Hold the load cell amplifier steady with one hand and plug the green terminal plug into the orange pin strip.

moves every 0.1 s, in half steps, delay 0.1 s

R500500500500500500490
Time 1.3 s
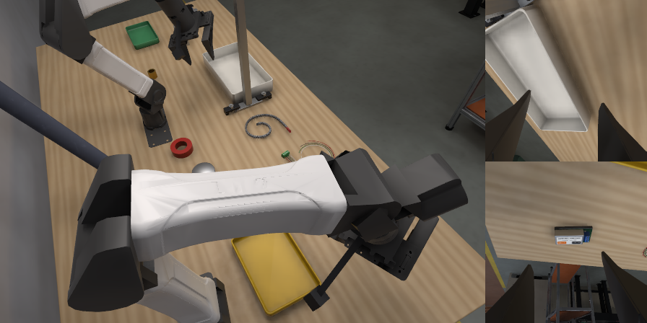C550 R545631304530591529420507559075 L462631456531593522406525524075

R498500503502510505500
R496502511505526512489
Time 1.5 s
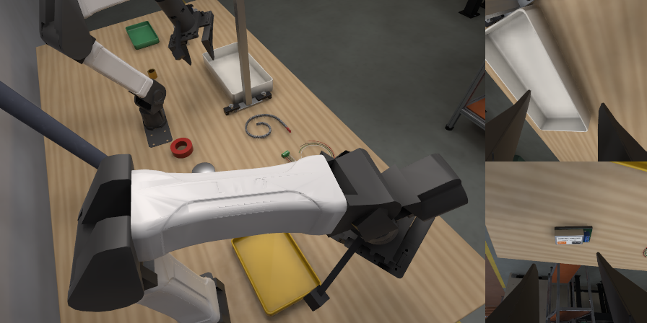C550 R545631304530591529420507559065 L462631456531593522406525524075

R488506537507548520500
R477510574508570530490
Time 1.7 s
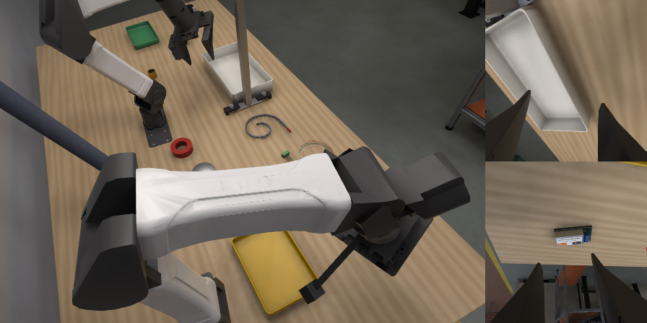C550 R544631305529592528426502567054 L462631456531593522406525524075

R466514605508580534500
R462516616506580533500
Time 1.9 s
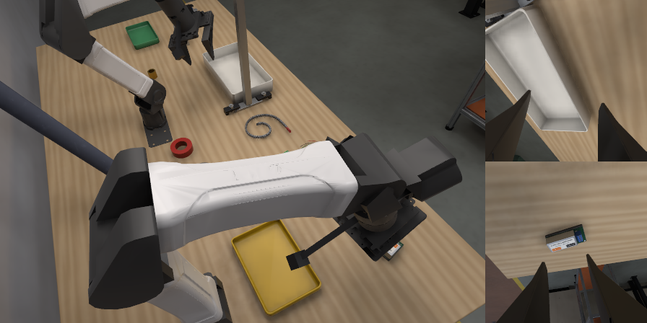C550 R542632313525594524444493583044 L462631456531593522406525524075

R460518620504576530500
R462516621500574528500
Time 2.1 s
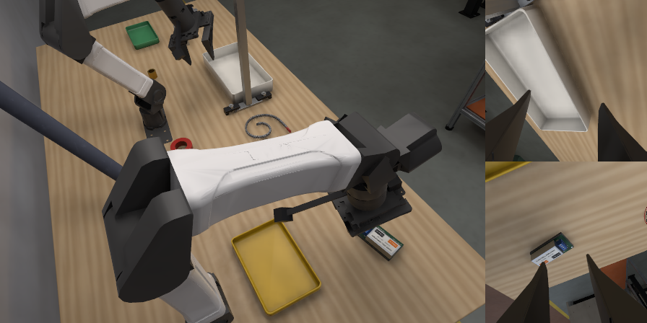C550 R538634324521596521468487594044 L462631456531593522406525523075

R462518623498572524500
R461520622496570523500
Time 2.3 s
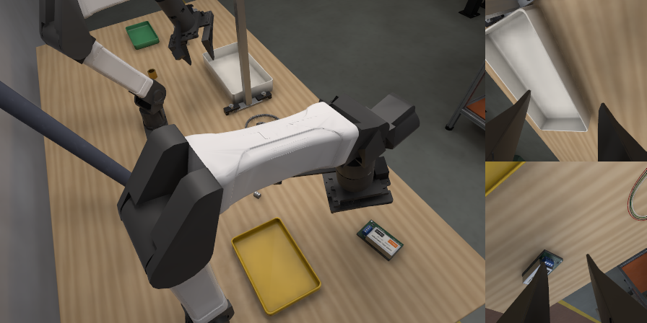C550 R535635335516597516492485598044 L462631456531593522406525523075

R458524623495568520500
R459526622495568520500
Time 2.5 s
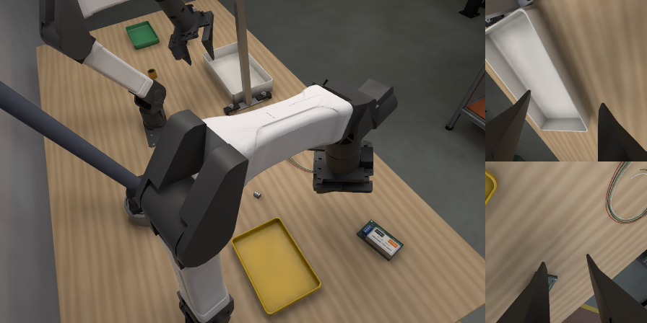C550 R531637347513598512516486598044 L462631456531593522406525524075

R459528622495568518500
R460528620493570517500
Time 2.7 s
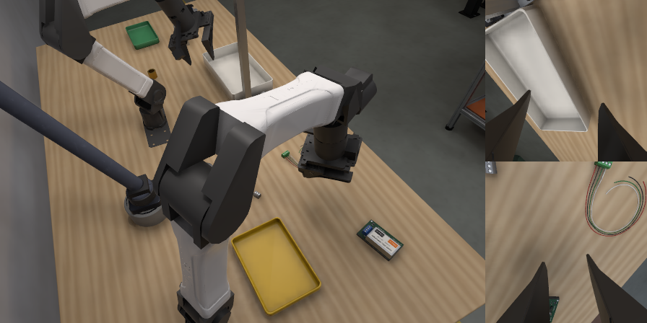C550 R527639358508599509537489592044 L462631456531593522406525524075

R463534615491568516500
R465538607490566513500
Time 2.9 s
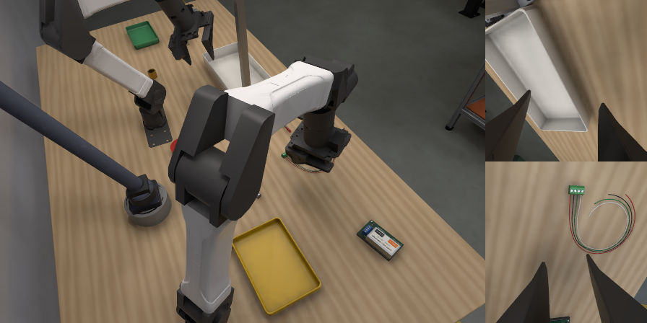C550 R523642369505600505557493582044 L462631456531593522406525524075

R472542583491548508500
R479540557
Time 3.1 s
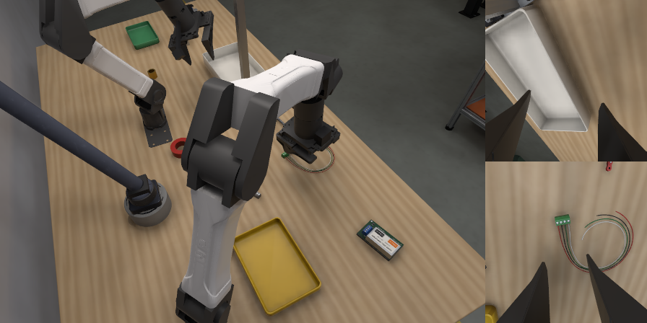C550 R521645379502600502573498568044 L462631456531593522406525524075

R488530530
R494516515
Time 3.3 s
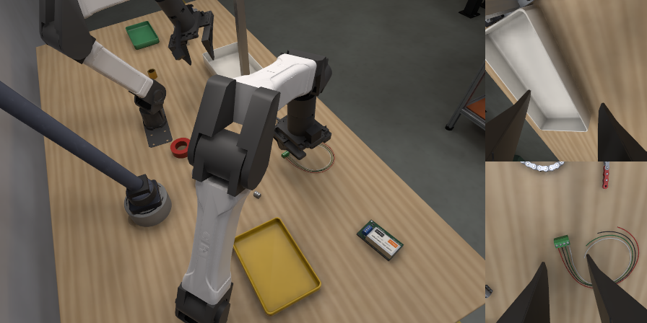C550 R519649383500600500577500564044 L462631456531593522406525523075

hold
R502502505
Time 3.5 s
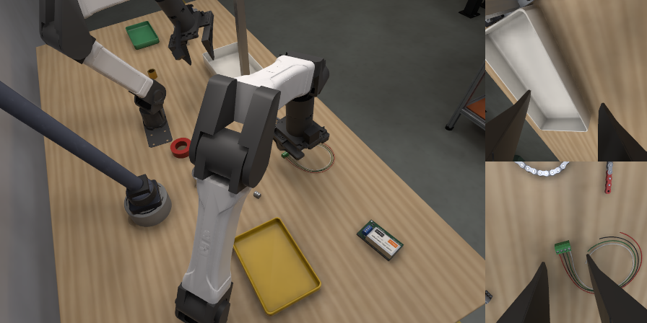C550 R518650384500600500577500564044 L462631456531593522406525524075

hold
R502508501499498502500
R501518494494492503500
R498530492491490504500
